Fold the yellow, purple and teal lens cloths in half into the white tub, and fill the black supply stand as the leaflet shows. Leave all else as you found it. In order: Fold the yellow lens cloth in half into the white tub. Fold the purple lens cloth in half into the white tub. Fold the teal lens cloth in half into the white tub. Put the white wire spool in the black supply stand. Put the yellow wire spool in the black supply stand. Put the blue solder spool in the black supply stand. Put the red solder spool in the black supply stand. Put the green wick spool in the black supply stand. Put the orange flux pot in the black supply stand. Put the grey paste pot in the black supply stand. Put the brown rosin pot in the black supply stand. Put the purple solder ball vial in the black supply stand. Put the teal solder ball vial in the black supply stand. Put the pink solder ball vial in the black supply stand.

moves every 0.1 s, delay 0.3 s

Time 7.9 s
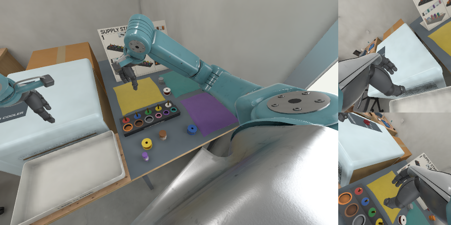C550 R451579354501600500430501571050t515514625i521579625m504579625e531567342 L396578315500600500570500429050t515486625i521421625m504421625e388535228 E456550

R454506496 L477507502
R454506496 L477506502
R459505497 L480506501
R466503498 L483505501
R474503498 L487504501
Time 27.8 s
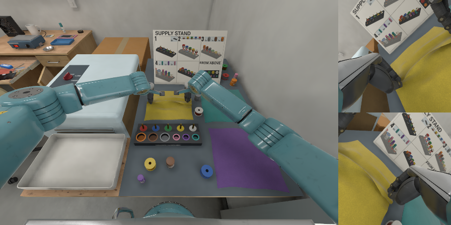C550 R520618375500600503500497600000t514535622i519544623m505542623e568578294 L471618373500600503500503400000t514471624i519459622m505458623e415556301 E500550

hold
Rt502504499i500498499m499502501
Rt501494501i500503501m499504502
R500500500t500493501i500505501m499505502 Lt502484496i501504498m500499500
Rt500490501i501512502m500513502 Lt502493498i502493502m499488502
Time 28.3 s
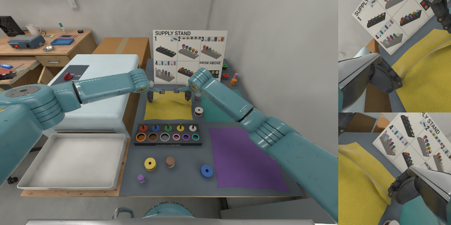C550 R520617375500600503500497600000t515537622i521545624m505545623e568577294 L471617373500600503500503400000t514471624i519459622m505458623e415555301 E500550

Rt500489501i500519502m500516501 Lt501504500i501477504m499477503
Rt500490501i499519501m500518500 Lt500512501i502473503m499475502
Ri499517500m500516500 Li501475502m500483501
Li501486500m500489500
hold
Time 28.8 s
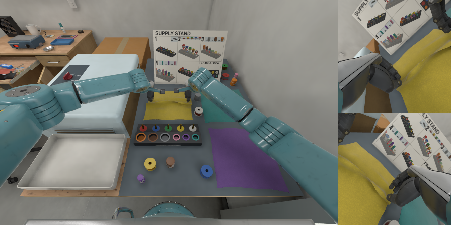C550 R520617375500600503500497600028t515523624i521565626m504565625e568577294 L471617373500600503500503400024t515475624i521437626m504435625e415555301 E500550

hold
hold
hold
hold
hold
R500497494 L500497494499500500500
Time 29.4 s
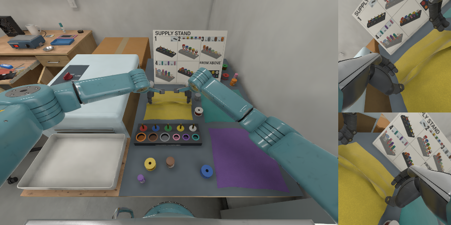C550 R520617375500600503500497600038t515520624i521573626m504573625e568577294 L471617373500600503500503400038t515480624i521427625m504427625e415555301 E500550

R499495486499500500500 L500495489
R499494480498500500500 L500494484498500500500
R499495477497500500500 L500495480
R499498476 L499497478
R499500476 L500500477499500500500e489498497
R499503476 L500503477
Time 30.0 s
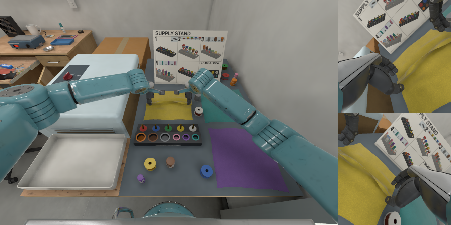C550 R519614366500600500499500600038t515520624i521573626m504573625e571579292 L471614366500600501500501400038t515480624i521427625m504427625e411554300 E500550

R500505477 L499505477
R500507478e510507491 L499508478
R499508481e509506492 L499508481
R500507486e506505493 L500507485
R500506490 L500506489
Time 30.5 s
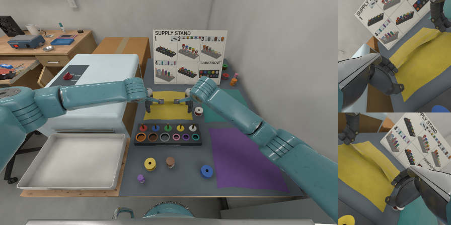C550 R519616353500600500499500600038t515520624i521573626m504573625e577584286 L471616354500600501500501400038t515480624i521427625m504427625e405555298 E500550

L500503494
R500501498
R500500500
hold
hold
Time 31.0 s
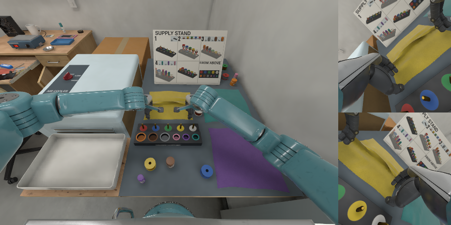C550 R519618350500600500499500600038t515520624i521573626m504573625e578586284 L471618350500600500501500400038t515480624i521427625m504427625e404557296 E500550

hold
R499500500
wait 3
R500503500 L500503500
R500506500501500500500 L499506500
R500508500 L499508500501500500500
R501508500 L499508500
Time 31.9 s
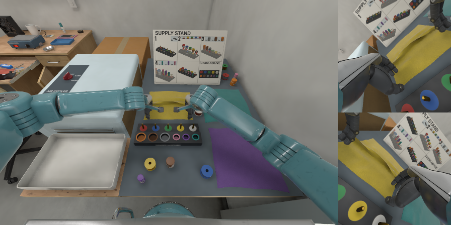C550 R519619350500600500499500600038t515520624i521573626m504573625e578586284 L471619350500600500500500400038t515480624i521427625m504427625e404557296 E500550

R501508500501500500500 L500508500501500500500
R500508500 L500508500
R500507499 L500507500501500500500
R500506499501500500500 L500507500
R500505500 L500505499
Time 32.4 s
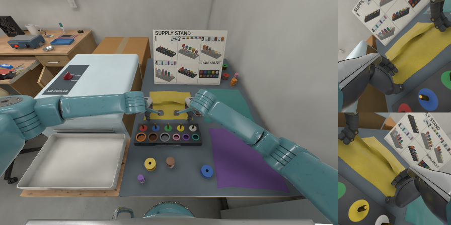C550 R519623350500600501499499600038t515520624i521573626m504573625e578587282 L470623350500600502500502400038t515480624i521427625m504427625e404559296 E500550

R500504500 L500504500
hold
hold
hold
Rt501504500i500495500m500495500 Lt500495500i500505500m500505500
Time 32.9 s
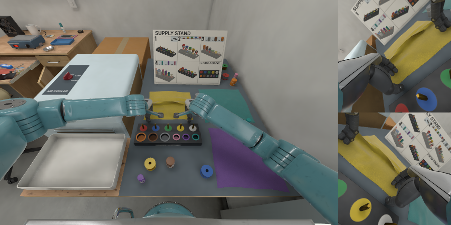C550 R519625350500600502499498600037t515521624i521573626m504573625e578588282 L470625350500600502500502400038t515480624i521427625m504427625e404561295 E500550

hold
Ri500494500m500495500 Li500505500m500505500
Rt500505500i500494500m500495500 Lt501495500i500506500m500505500
Ri500494500m500495500 Lt501495500i500505500m500505500
Ri500494500m500495500 L499503501501500500500t501494500i500506500m500505500
Rt501506500i500494500m500495500 Li500506500m500506500
Rt501506500i500494500m500495500 Lt501493500i500506500m500506500
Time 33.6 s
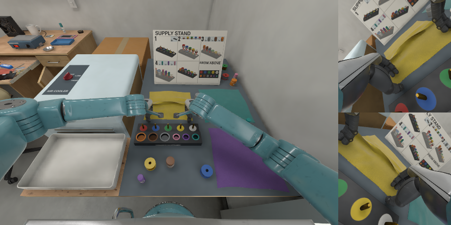C550 R519625350500600502499498600028t514522624i521565626m504566625e578588282 L470625350500600502500502400029t514479625i521435626m504433626e404561296 E500550

Rt501507500i500494500m500495500 L499503501t501492500i500506500m500506500
R501503502t501508500i500494500m500495500 Lt501491500i500506500m500506500
Rt501509499i500494500m500495500 Lt501490499i500506500m500506500
Rt501511499i500493499m500495500 Lt501488499i500507500m500506500
Rt501512499i500493499m500495500 Lt501487499i500507499m500506500
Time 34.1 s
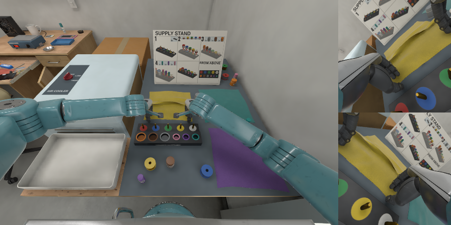C550 R519625350500600502499498600020t514523625i521557626m504559625e578588282 L470625350500600502500502400020t514477625i521443626m504442626e404561296 E500550

Ri500494499m500494500 Li500506498m500506499
Rt500511499m500494500 Lt501486498m500506499
Rt500513498m500494499 Lt501486498i500502499
Rt500512499 Lt501486498m500502500
Rt501513499 Lt500489498
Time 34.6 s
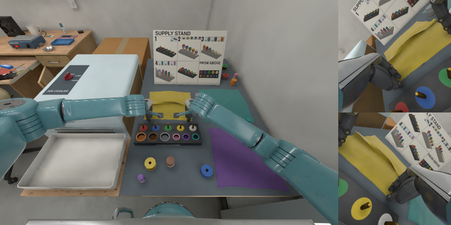C550 R519625350500600502499498600005t515529626i521547624m504551626e578588282 L471625350500600502500502400004t514472626i521453624m504451625e404561296 E500550

Rt501510499m500499500 Lt501488498
Rt501513498
Ri500499500 Lt500490499
Rt502517495i499495498m500497499 Li500498501
Rt502523491i499490495m501495497 Lt501486496i499503499m500503499
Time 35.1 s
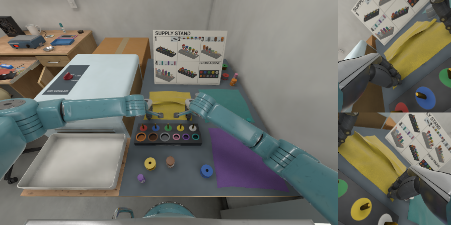C550 R519625350500600502499498600000t514535627i521546624m504547625e578588282 L470625350500600502500502400000t515463626i521452624m504453625e404561296 E500550

Rt503525490i498488494m501494497 Lt502478492i498510496m501505497
Lt503473490i498514494m501506496
Ri496491495 Lm501506497
Ri495492496
hold
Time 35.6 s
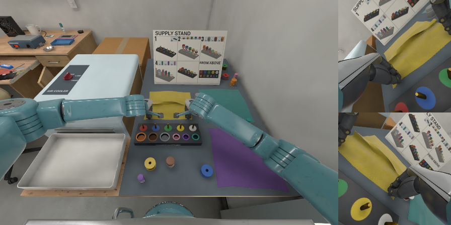C550 R519625350500600502499498600000t515541625i524544624m505546625e578588282 L470625350500600502500502400000t514459626i521452625m504454625e404561296 E500550

Ri496491496
Ri499487494
hold
R500501501i496489495 L499502502
R501499501 L499500502
